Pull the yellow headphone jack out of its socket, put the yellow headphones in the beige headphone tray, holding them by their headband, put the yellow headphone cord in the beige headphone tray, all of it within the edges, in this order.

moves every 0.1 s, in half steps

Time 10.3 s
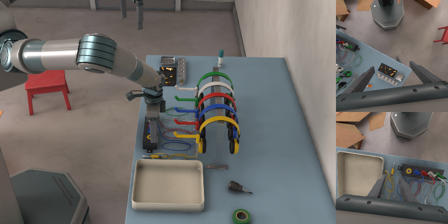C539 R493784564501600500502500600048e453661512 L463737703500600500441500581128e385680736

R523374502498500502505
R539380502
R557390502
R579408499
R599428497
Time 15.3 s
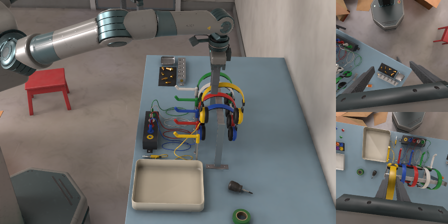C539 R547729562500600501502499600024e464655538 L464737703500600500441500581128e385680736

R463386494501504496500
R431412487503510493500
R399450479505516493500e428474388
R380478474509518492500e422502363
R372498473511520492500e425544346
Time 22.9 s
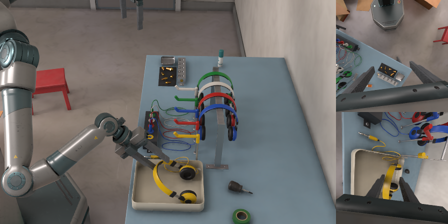C539 R501792529571570498570429498053e383771490 L463737703500600500441500581128e386680736

R472544501
R474544500
R478544500
R482540501e469514511
R486534500e479510508
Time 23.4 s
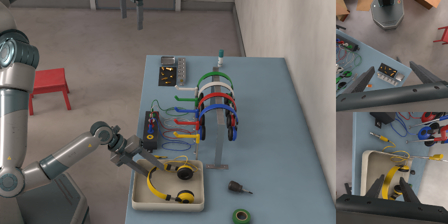C539 R496802529571571498571429498056e374776493 L463737703500600500441500581128e386680736

R490522502e485508505
R492512501e492504503
hold
hold
hold
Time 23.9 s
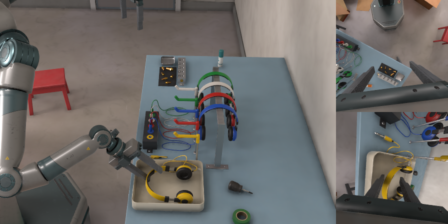C539 R495805530571570498570429498056e372776494 L463737703500600500441500581128e386680736

R486484500
R474470500500498500500
R465452506496490503500
R465440510491482508500
R477432518486470513500e544418434
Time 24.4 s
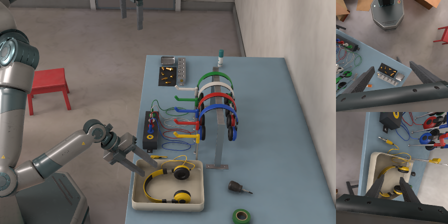C539 R490799530570572500572430503056e371772490 L463737703500600500441500581128e386680736

R490434524483460517497
R499444531481452519500
R500456535481450521500
R500470538481450521500e585420465
R500480538481452521497e585450486
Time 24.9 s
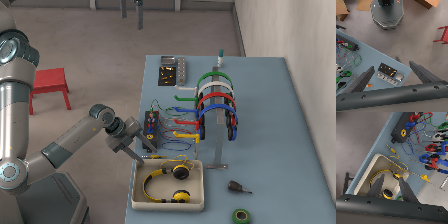C539 R489787538555583512573445540050e386751477 L463737703500600500441500581128e386680736

R503492540479452520500e586458495
R503500542479452520497
R503508542479452522500
R503510542481452521500
R503512542481452521500
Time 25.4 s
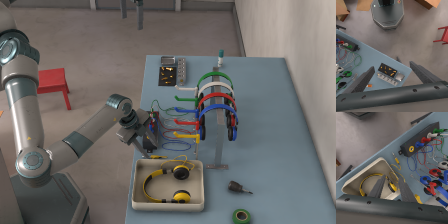C539 R491789547536592515560465572047e405740476 L463737703500600500441500581128e386680736

R503510542481452519495
R503510540481450521500
R503510540481452521497
R503508540481452521500
R503508540481452519500
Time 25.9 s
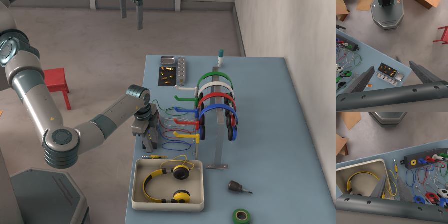C539 R492792556516598511533485593039e427723480 L463737703500600500441500581128e385680736

R502508538481452519500
R504508534481456517497
R502504526484464515500
R501502520490474512500
R498500512495482507500
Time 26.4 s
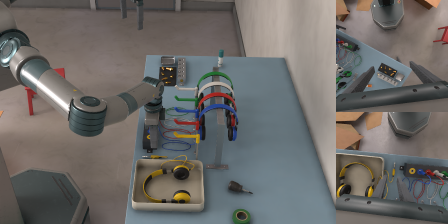C539 R493794562503600501507498600036e446702492 L463737703500600500441500581128e385680736

R497500509497488505500
hold
hold
hold
hold
hold
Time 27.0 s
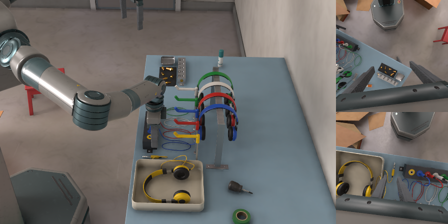C539 R493794563500600500502500600036e449699495 L463737703500600500441500581128e385680736

R496512503500500500495
R496528503500502500488
R497550505e530472533
R495564507500504500500e541464548
R497568507e546460555
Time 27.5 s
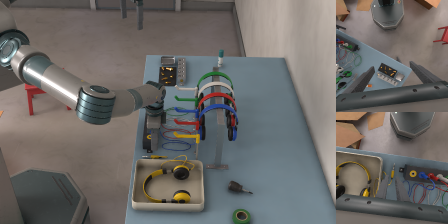C539 R493802564500600500503500600024e453696499 L463737703500600500441500581128e385680736

R496564503e544466557
R496554501
R496544499e532482545
R498530500e524486534
R498520500e522486533
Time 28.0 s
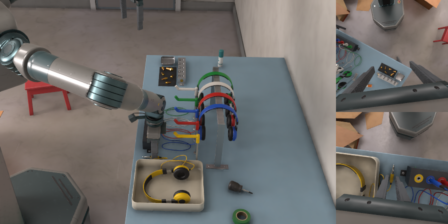C539 R493814564500600500504500600024e460690509 L463737703500600500441500581128e385680736

R498510500
hold
hold
hold
R496498499500500500476
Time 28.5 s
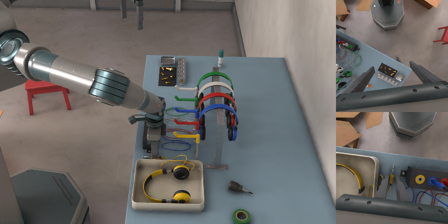C539 R493816564500600500504500600024e461689510 L463737703500600500441500581128e385680736

hold
hold
hold
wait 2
Re509490515
R498496500e515482526
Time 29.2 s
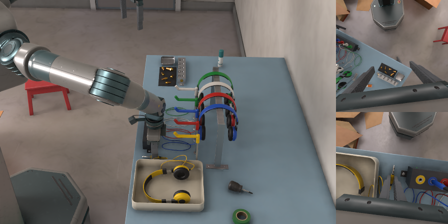C539 R493816564500600500504500600011e461689511 L463737703500600500441500581128e385680736

Re518472533
R498494502e519470537
R498480500e508472521
R496460499
R497430496
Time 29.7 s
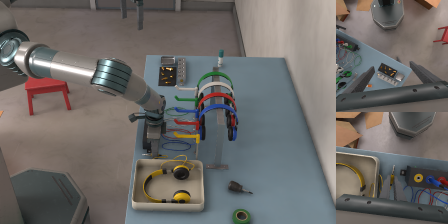C539 R493813564500600500504500600011e463683514 L463737703500600500441500581128e385680736

R496406490
R497400480500504500500e452484441
R495408468498506500500e449494440
R495420460498508500500
R497426456498506500500
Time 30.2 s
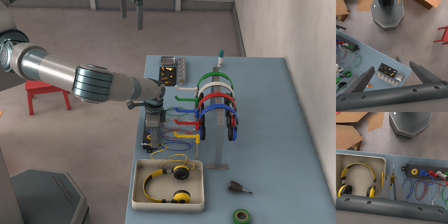C539 R493793559501600501507499600011e451680501 L463737703500600500441500581128e385680736

R496428452498506502500
R495426448498508502500
R496416442498510500500
R499404433498510500500
R500394431498510498500
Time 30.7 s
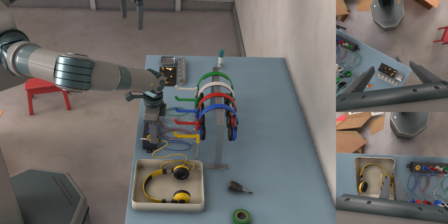C539 R493777548500600500513500599011e440667495 L463737703500600500441500581128e385680736

R504390430498512498500
R509388436498512498500e444432495
R516386440497512496500e449442498
R524384447499510494500e456450501
R528384451497510492500
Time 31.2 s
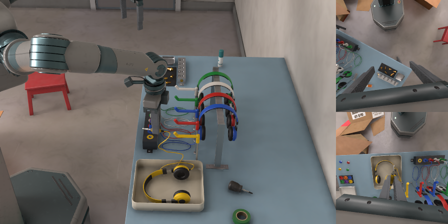C539 R497751533503600499522500598011e427651494 L463737703500600500441500581128e385680736

R535382457497510492500
R540382463496508490500
R545382468496508489500
R550382473496508487500e493466521
R553382477496508487500e501466528
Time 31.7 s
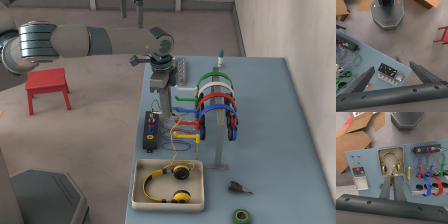C539 R506728526510599497528500596011e421644496 L463737703500600500441500581128e385680736

R556382480496508487500e508466533
R556384480495508485500e512470533
R556384480495508485500e514470536
R552392481496508487500e517472538
R546400484496506487500e519476537
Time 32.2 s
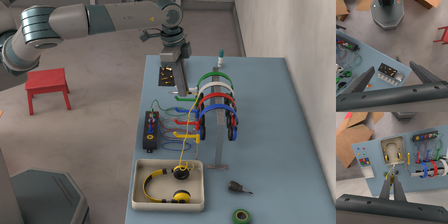C539 R518703521520598493534500594011e422636503 L463737703500600500441500581128e385680736

R534422488496504490500e517482530
R523444492499502492500e514488522
R511468496499502494500e511494514
hold
hold
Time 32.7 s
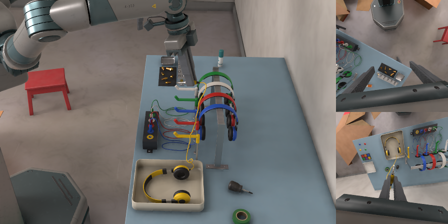C539 R524692519525596491536500593011e424634507 L463737703500600500441500581128e385680736

hold
hold
hold
hold
hold
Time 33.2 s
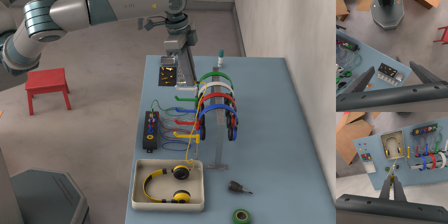C539 R524692519525596491536500593011e424633507 L463737703500600500441500581128e385680736

hold
hold
hold
R491516497
R487538496
R480570491500500502500
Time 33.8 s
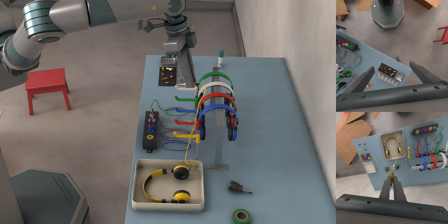C539 R523695519525596491536500593011e423634505 L463737703500600500441500581128e385680736

R474594490e497530468
R464612492503498506500e496534464
R453618498504496510500
R438616506505492517500
R429614514506488521500
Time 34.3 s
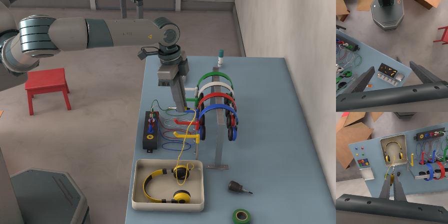C539 R516718518520598493534500594011e421642497 L463737703500600500441500581128e385680736

R426612519506486525500
R428614520506484525500e519546479
R438616517506484523500e526548483
R450620515505486519500e530552485
R465624510504486513500e536558486
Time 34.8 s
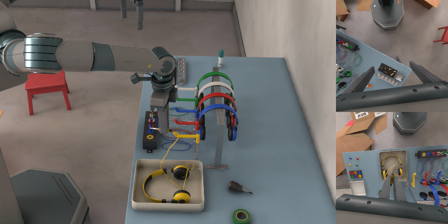C539 R502744521503600499523500597011e424651492 L463737703500600500441500581128e385680736

R477628508503486508500
R489630506500486502500
R495630505500486500500
R499628504500488498500
R498628502500488500500
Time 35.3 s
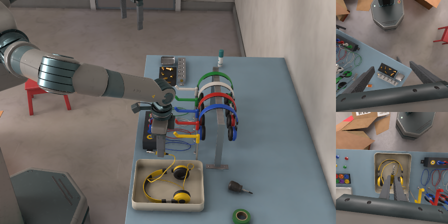C539 R500773523499600500513500599011e432666490 L463737703500600500441500581128e385680736

R500628502500488498500
R500628502500488498500
R501622504500488498500
R501612504500490498500
R500594502
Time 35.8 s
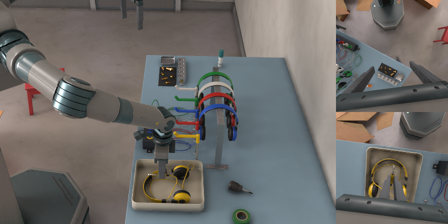C539 R501801523499600500504500600011e440685489 L463737703500600500441500581128e385680736

R500574500500496498500
R500552500
R500534500
R500518500
hold
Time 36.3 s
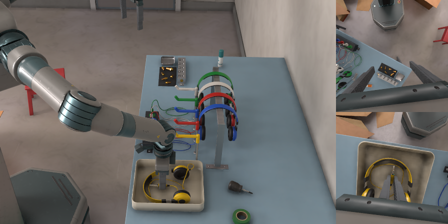C539 R502814523500600500502500600011e442695489 L463737703500600500441500581128e385680736

hold
hold
R496496501500500500519
hold
hold
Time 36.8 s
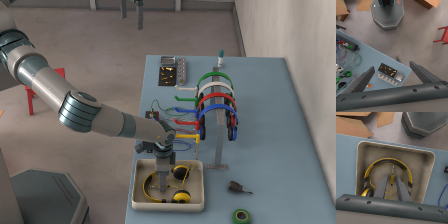C539 R502814523500600500502500600030e442696489 L463737703500600500441500581128e385680736

hold
R498494500
R498480500
R498460500500500500506
R498432500
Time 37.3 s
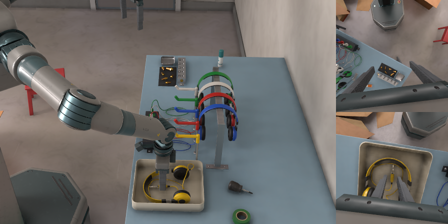C539 R502810523500600500502500600036e441694489 L463737703500600500441500581128e385680736

R496410501500500500528
R498390500
R496380501500500500531
R498374500e477420506
R496372501500500500526
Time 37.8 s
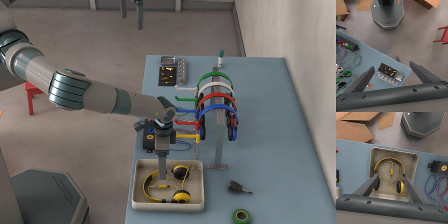C539 R502786523500600500502500600110e437676489 L463737703500600500441500581128e385680736

R496380501
R496392503500500502508
R496418501500500502500
R498444500
R498468500
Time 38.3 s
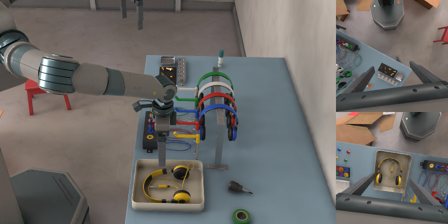C539 R502767524500600500502500600128e431664490 L463737703500600500441500581128e385680736

hold
hold
R496498499
hold
hold
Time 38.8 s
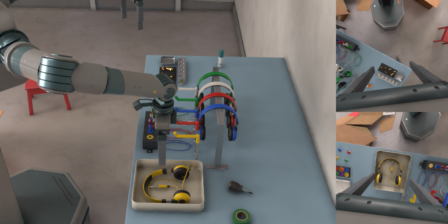C539 R502766523499600500502500600128e431664490 L463737703500600500441500581128e385680736

hold
hold
hold
hold
hold
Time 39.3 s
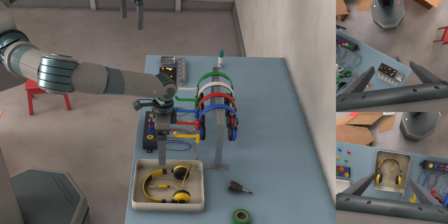C539 R502766523499600500502500600128e431664490 L463737703500600500441500581128e385680736

done
